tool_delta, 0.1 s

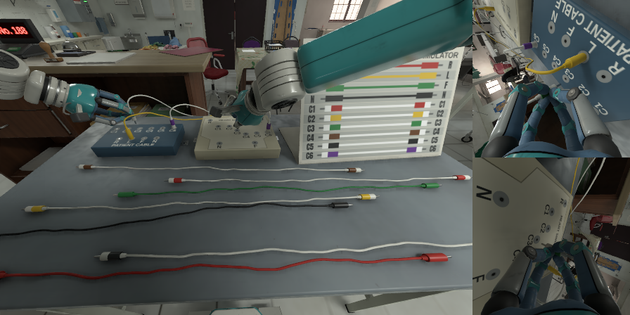R 9 215 417, -28 65 71, 48 -54 69, 1, tips 0 -2 120, 12 0 122, 0 13 122, -6 0 122. L -321 214 432, 57 64 52, -1 63 -78, 3, tips 0 5 122, 14 0 121, 0 -11 122, -4 0 121. Base. Head -2 41. Camera 1150, 0 66 75, 100 0 0

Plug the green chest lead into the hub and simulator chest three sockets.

R500499501500500500499t500516488i473500480m500473480r528500476 L499502501500500500497t500481486i473500481m500527480r527500477 B500500500 E500500
